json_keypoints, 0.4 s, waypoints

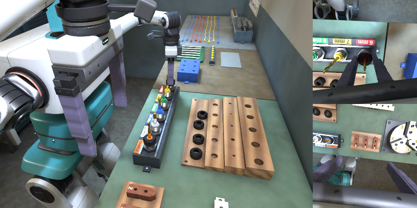R 306 -256 328, 0 0 -100, 0 -100 0, 128. L 311 333 105, 0 0 -100, -21 98 0, 41. Base. Camera 479 -535 581, -22 79 -57, 97 25 -2
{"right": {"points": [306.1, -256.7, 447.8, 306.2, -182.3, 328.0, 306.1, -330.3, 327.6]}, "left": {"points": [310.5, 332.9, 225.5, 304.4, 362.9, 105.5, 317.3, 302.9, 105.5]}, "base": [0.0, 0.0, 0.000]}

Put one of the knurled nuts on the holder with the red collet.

{"right": {"points": [306.5, -256.4, 447.6, 306.6, -182.1, 327.8, 306.5, -330.1, 327.4]}, "left": {"points": [310.7, 333.2, 224.5, 326.8, 353.1, 104.4, 294.9, 312.7, 104.5]}}
